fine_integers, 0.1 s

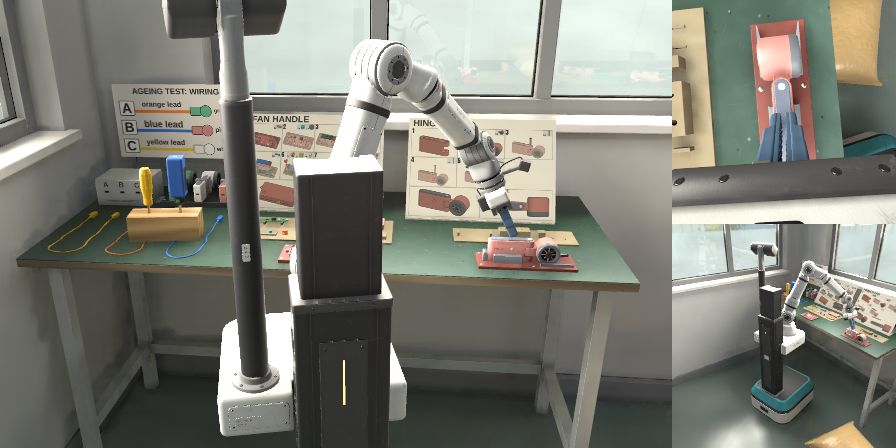R 268 -475 87, -11 -43 -90, -97 25 0, 4. Base. Camera -1085 115 682, 92 -11 -37, -12 -99 -1
26850,-47503,8686,16930,-21744,3905,404,0,0,0

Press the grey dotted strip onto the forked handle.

26852,-47505,8319,16929,-21749,3907,702,0,-2,0
